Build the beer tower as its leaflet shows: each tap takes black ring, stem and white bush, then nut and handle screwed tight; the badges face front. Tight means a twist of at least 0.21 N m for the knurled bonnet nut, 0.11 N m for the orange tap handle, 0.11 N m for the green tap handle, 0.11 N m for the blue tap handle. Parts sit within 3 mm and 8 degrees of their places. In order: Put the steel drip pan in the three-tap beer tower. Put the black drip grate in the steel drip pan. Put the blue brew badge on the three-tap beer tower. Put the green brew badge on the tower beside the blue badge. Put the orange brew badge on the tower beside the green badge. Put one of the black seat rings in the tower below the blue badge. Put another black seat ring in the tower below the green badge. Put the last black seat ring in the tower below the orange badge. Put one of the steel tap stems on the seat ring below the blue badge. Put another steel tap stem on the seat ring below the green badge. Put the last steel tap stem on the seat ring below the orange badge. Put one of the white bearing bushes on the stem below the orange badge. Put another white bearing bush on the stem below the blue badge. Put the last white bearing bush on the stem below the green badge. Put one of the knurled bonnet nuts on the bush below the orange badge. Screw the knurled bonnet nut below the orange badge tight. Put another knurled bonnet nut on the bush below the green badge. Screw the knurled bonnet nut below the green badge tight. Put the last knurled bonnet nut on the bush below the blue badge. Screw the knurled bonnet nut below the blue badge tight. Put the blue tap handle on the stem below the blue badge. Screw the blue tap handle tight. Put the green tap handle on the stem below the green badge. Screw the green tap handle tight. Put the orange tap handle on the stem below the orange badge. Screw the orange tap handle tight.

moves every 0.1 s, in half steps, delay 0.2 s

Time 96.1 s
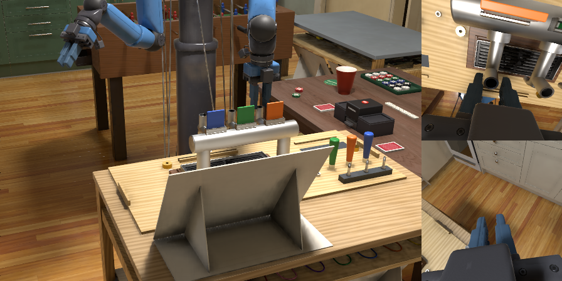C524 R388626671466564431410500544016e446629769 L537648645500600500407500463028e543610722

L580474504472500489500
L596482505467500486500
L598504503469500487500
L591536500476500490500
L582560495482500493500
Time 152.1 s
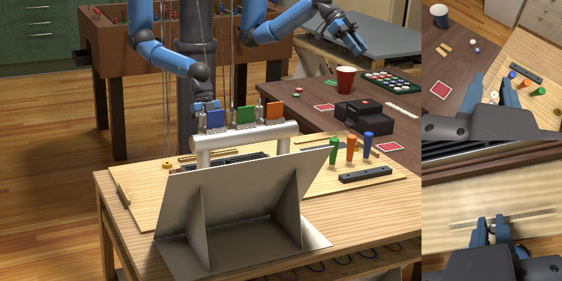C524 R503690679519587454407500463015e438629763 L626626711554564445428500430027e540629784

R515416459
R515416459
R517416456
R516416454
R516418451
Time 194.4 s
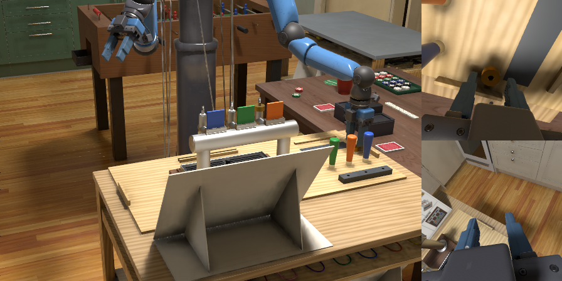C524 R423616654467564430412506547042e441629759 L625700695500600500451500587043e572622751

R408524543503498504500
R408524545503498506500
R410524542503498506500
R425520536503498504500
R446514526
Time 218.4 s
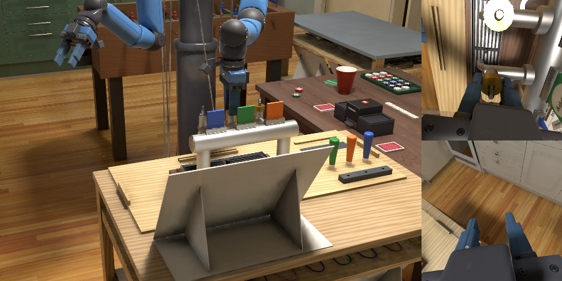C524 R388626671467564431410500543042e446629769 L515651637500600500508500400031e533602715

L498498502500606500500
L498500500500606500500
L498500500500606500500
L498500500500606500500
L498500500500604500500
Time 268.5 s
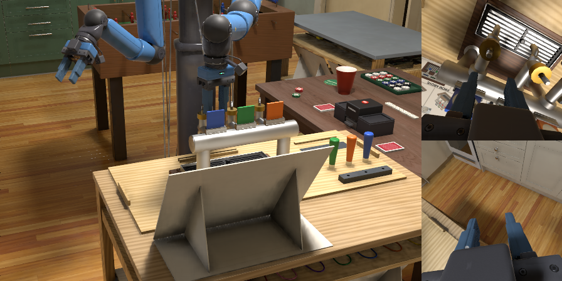C524 R387638671467564431410500543042e446642768 L506643622498600494579505562042e528599703

L592460524481478505500
L594464524481476505500
L594470528485470505500
L595480532489464504500
L598490535491458506500
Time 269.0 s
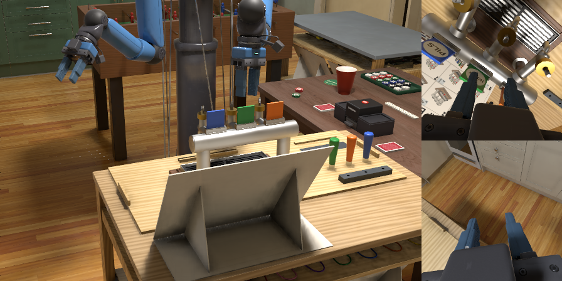C524 R388638671467564431410500543042e446641768 L530632628496597475564521574042e541614713

L598500539493452507500
L597510542497446509500
L593518542498442511500
L593522542498442513500
L591524543498442513500
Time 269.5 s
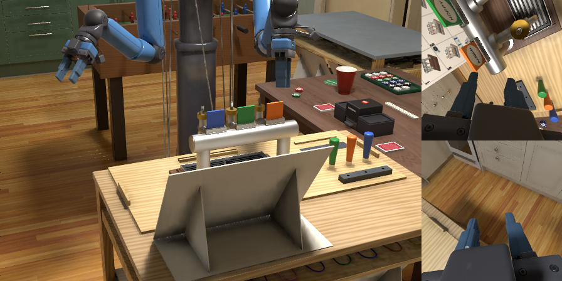C524 R388638671467564431410500543042e446641768 L557632638502595468524530592042e552623723

L591528543500440510500
L591534541501438508500
L589540541503438508500
L584548540505438507500
L580552539507440507500
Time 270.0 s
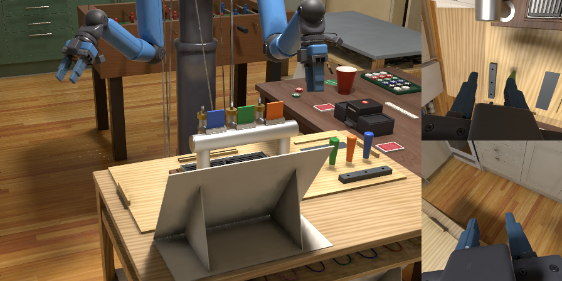C524 R388638671467564431410500543042e446641768 L582640650510595471466531589042e560628732

L578556537509440506500
L573560536510440508500
L571560534510442510500
L569560534510442512500
L569560534508442513500
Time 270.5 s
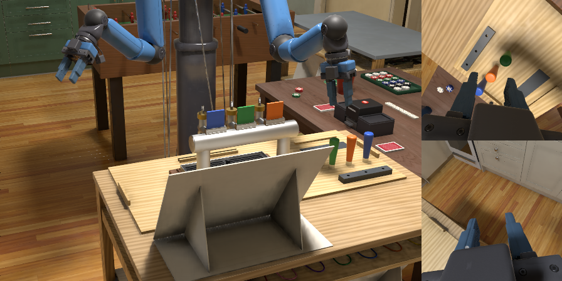C524 R388638671467564431410500543042e446641768 L604656660515598486420520557042e567629735

L567560533506442513500
L563556532504444513500
L556550527502450514500
L546538520502460510500
L531526515501472506500
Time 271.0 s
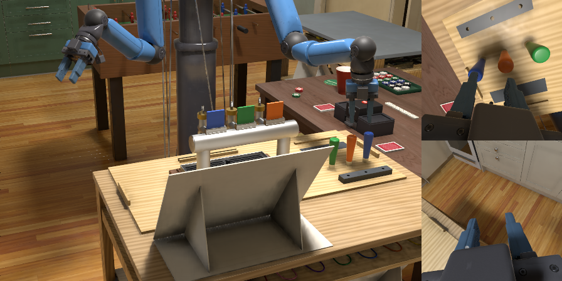C524 R388638671467564431410500543042e446641768 L622672669505600499400505507042e577625735

L518516509501484504500
L507508505
hold
L500498500
hold
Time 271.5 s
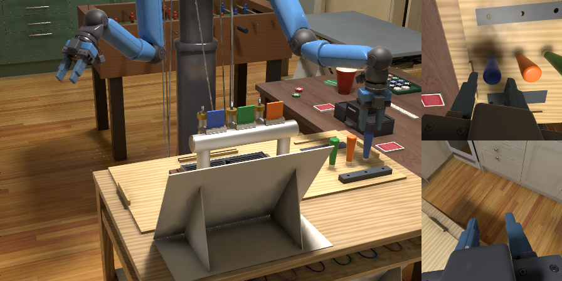C524 R388638671467564431410500543042e446641768 L628678672500600501401500489042e580624735

L500502500
L498514500
L498528500
L498540500
L500548500
L500552500
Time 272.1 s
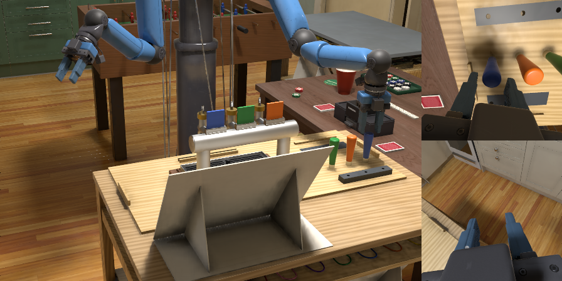C524 R388638671467564431410500543042e446641768 L628684672500600501401500489042e580624735

L500548500498498500500
L500538500
L500524500
L500510500
hold
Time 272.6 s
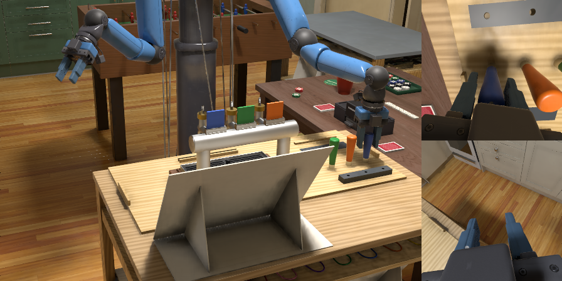C524 R388638671467564431410500543042e446641768 L628695672499600500401499488042e581623734

hold
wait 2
L500500498
hold
L500500500
hold
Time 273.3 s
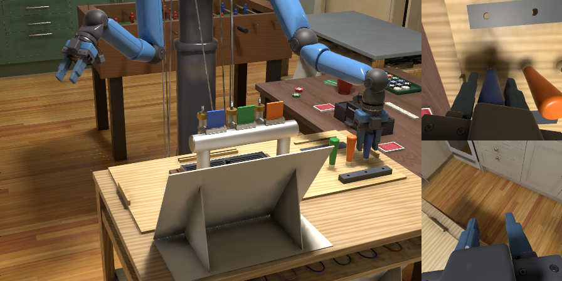C524 R388638671467564431410500543042e446641768 L628696671500600500401500488042e581623734

hold
L500500500500500498460
L500500500500500500460
L500500500500500500460
L500498500
hold
L500500500500500500490
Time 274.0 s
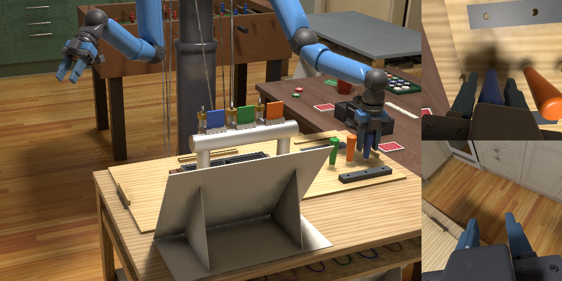C524 R388638671467564431410500543042e446641768 L628696671500600500401500488030e580623734

L500498500500500500490
L500482500500500500490
L500460500500500500490
L496442489498484502500
L489428472494462503500
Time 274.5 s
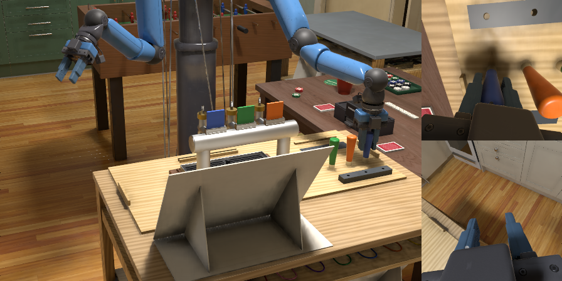C524 R388638671467564431410500543042e446641768 L628693671500600500401500488029e580624735

L487416460492446503500
L486408456491440504500
L488404453490438502500
L488404453490436502500
L481406453490438502500
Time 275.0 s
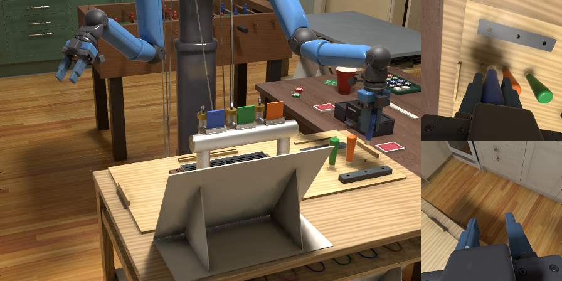C524 R388638671467564431410500543042e446641768 L625671662500600493415496448029e580621731

L474410454490440500500
L455418455492446499500
L436430459492452501500
L418448464492462503500
L406466472495472505500
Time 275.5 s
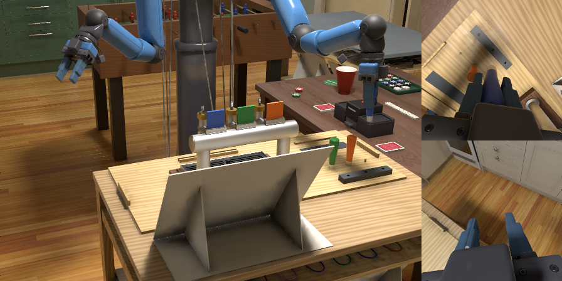C524 R388638671467564431410500543042e446641768 L617647649506599485455489411029e576617723

L398480477497482507500
L397486478497488507500
L397490478497488507500
L395490480495488507500
L395490480495490509500
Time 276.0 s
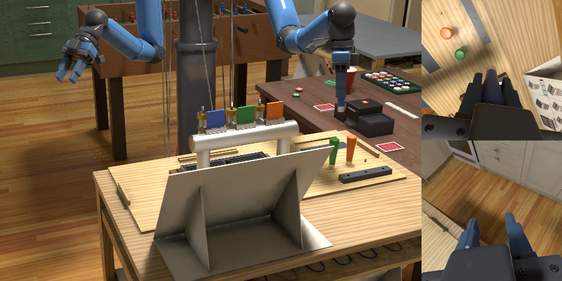C524 R388638671467564431410500543042e446641768 L590639642505598482476484404029e564618720

L395490480495490509500
L395490478497488507500
L395490478497488505500
L397488480497488505500
L397488482497488507500
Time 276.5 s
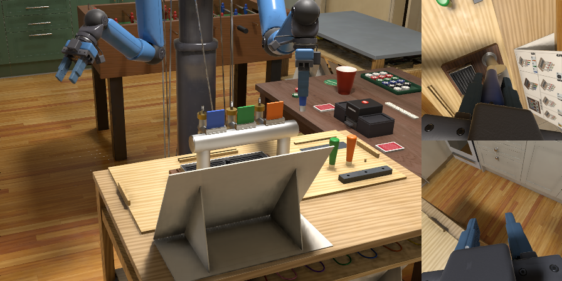C524 R388638671467564431410500543042e446641768 L561637636501598479488479403029e552619718

L395488482501488506500
L396488484505488503500
L396488488509488503500
L395486490511486502500
L395486490513486502500
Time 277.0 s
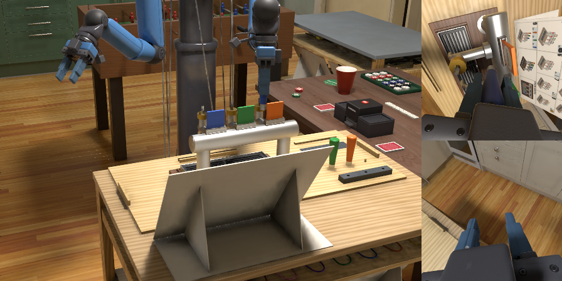C524 R388638671467564431410500543042e446641768 L532634632500598480501480402029e538613712

L397486492516486501500
L406486494516486501500
L418488496513488502500
L438490497511492502500
L455492498509494503500
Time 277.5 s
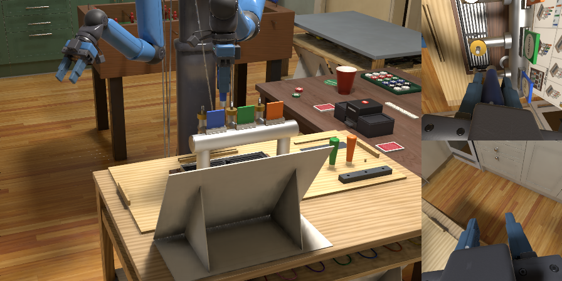C524 R387638671467564431410500543042e446641768 L502630629501600496515495401029e524598704

L471494499504496501500
L486496499
L494498499
L496498501
hold
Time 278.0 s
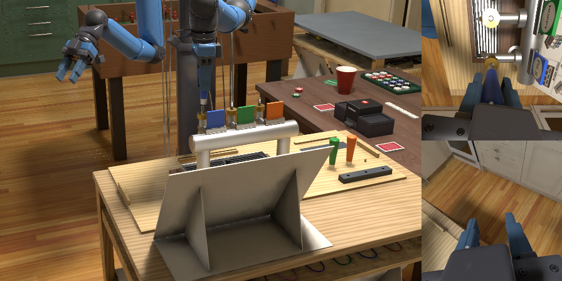C524 R388638671467564431410500543042e446641768 L495629629500600500518500402029e520592702

hold
hold
L500502500
L502506500
L502510502
L502510502
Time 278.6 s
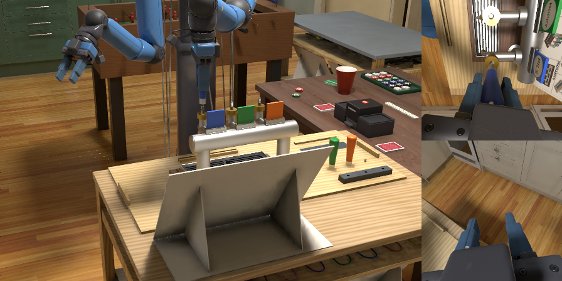C524 R388638671467564431410500543042e446641768 L494630629500600500518500402029e520592702

L500510500
L500510500
L500510500
L500506500
L500502500500498500500
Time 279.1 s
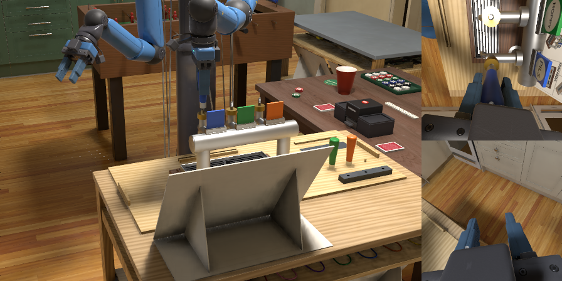C524 R388638671467564431410500543042e446641768 L495633629500600500518500402029e520593702

hold
hold
L500502500500544500500
L500502500500588500500
L500502500502602500500
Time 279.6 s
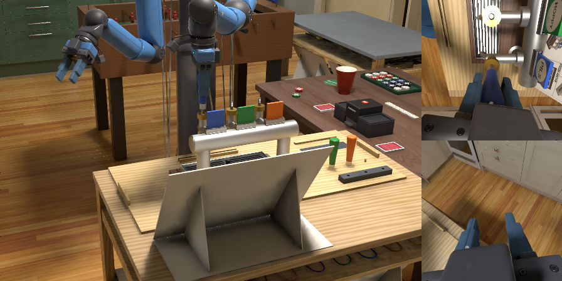C524 R388638671467564431410500543042e446641768 L494633629500600500515500401029e520593702

L500502500502602500500
L500502500500604500500
L500502500500604500500
L500502498502602500500
L498502498502602500500
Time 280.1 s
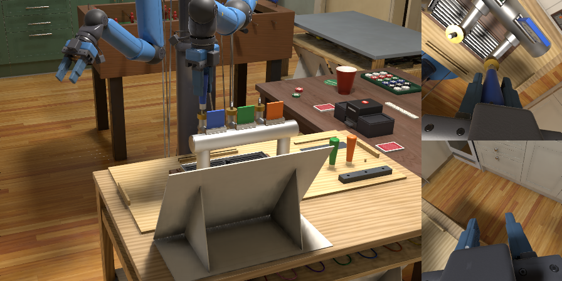C524 R388638671467564431410500543042e446641768 L494633629500600499427500432029e520593702

L498502500500602500500
L498502500500604500500
L498502500500604500500
L498502500500602500500
L498502500500602498500
